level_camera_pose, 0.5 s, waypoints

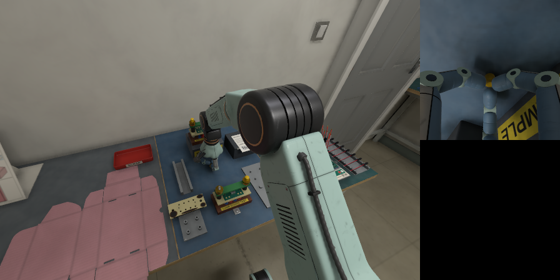R 6 601 503, 0 100 1, -36 -1 93, 9, tips 0 -15 129, 10 6 128, -9 5 128. Base. Camera 611, 0 66 75, 100 0 0
R501650376500600501464499593009t500500500i500500500m500500500 B500500500

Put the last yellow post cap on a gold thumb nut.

R501650376500600501465499594008t500503503i500500505m499500505
